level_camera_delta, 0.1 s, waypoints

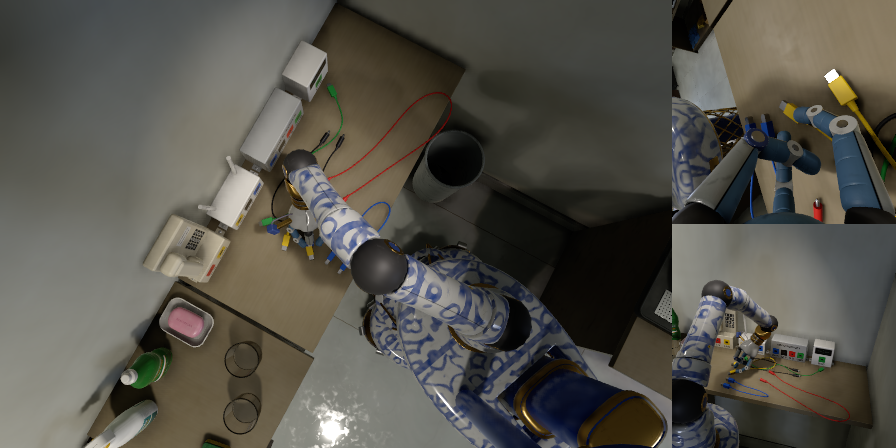R -69 1319 95, 5 80 -60, -7 61 79, 31, tips 0 28 103, 18 10 147, -18 11 147. Base. Camera 1360, -1 99 11, 100 1 0

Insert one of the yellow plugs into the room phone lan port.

R494527493504496500501t500500500i500500500m500500500 B501499500
